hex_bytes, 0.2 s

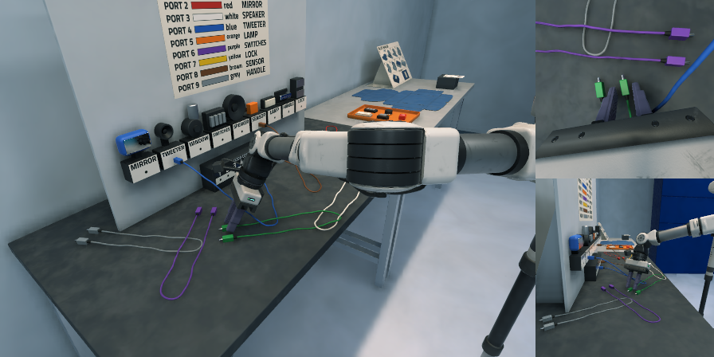R -116 476 659, -45 89 -13, -26 0 97, 27. Base. Camera 497, -2 47 88, 100 4 0

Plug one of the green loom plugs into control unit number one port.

7F47FB814800800800C17800800800
